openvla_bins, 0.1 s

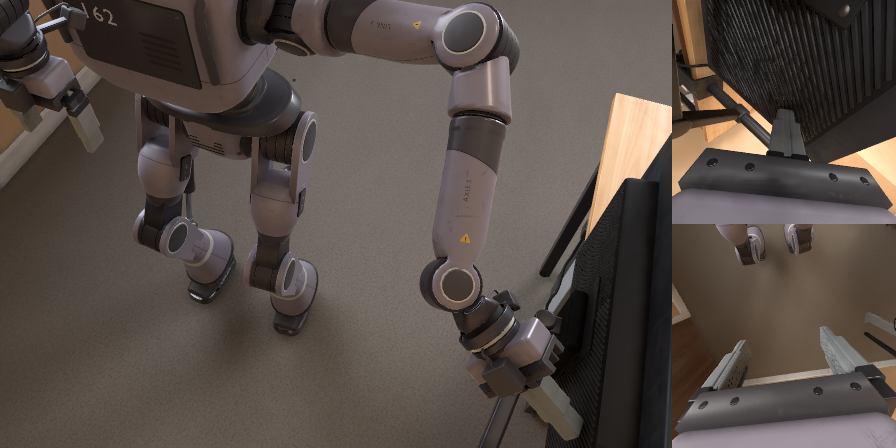R -386 -133 839, 0 56 83, 93 31 -21, 94. L 266 228 684, 65 76 -2, 56 -49 -67, 0. Camera 1715, 0 -56 -83

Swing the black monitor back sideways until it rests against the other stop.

128 128 128 128 128 128 255 131 128 128 128 128 128 0
